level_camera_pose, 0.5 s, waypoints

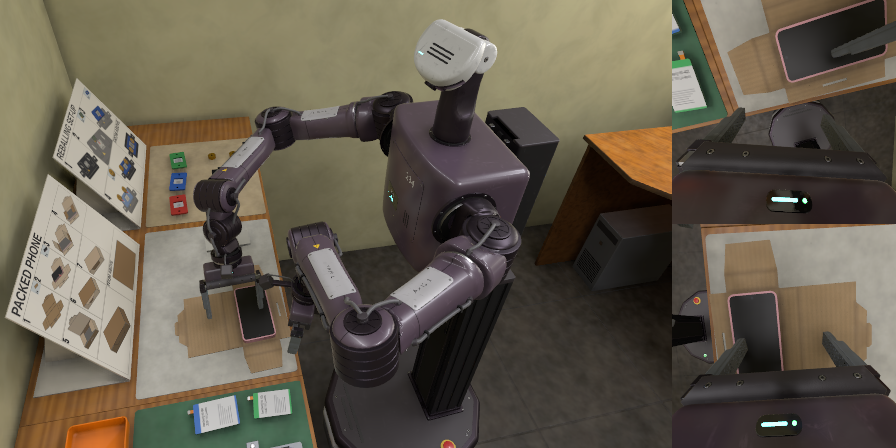R -196 967 751, 9 94 -32, -96 0 -28, 110. L -46 949 690, -16 99 3, 8 -1 100, 110. Base. Camera 1006, 3 67 74, 100 -5 0
R451742438509594468404500472110 L489737422484599503508499600110 B500500500

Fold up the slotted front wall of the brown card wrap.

R434749431507597475404500472110 L483748435498600503502497600110
